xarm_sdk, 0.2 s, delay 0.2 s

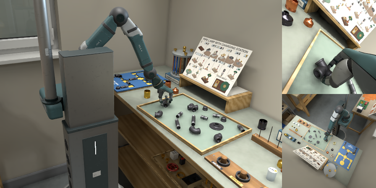R -76 -489 31, -5 1 -100, -23 -97 0, 14, tips 15 26 124, 15 66 125, 6 44 68. Base. Camera -1248 366 743, 79 -46 -41, -49 -87 3
arm.set_servo_cartesian([-76.0, -489.5, 30.5, -179.8, 2.9, -13.0])
arm.set_gripper_position(124)
arm.move_thumb(14.8, 25.6, 124.0)
arm.move_index(15.2, 65.6, 125.5)
arm.move_middle(6.5, 43.6, 68.5)
base.move(0.0, 0.0, 0.0)

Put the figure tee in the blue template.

arm.set_servo_cartesian([-76.0, -489.6, 40.1, -179.8, 2.8, -13.0])
arm.set_gripper_position(0)
arm.move_thumb(16.1, 36.8, 121.8)
arm.move_index(16.4, 54.8, 123.0)
arm.move_middle(6.5, 43.7, 64.1)
base.move(-0.1, 0.0, 0.0)
